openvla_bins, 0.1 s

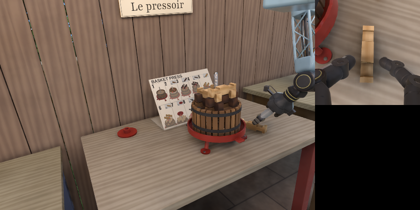R 513 70 1009, -34 59 73, 77 -28 58, 44, tips 0 -35 175, 30 124 157, 0 33 178, -30 123 159. Camera 525, -9 -93 -34

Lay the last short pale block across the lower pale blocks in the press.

128 132 131 128 128 128 73 128 128 128 128 128 128 128 127 128 128 128 128
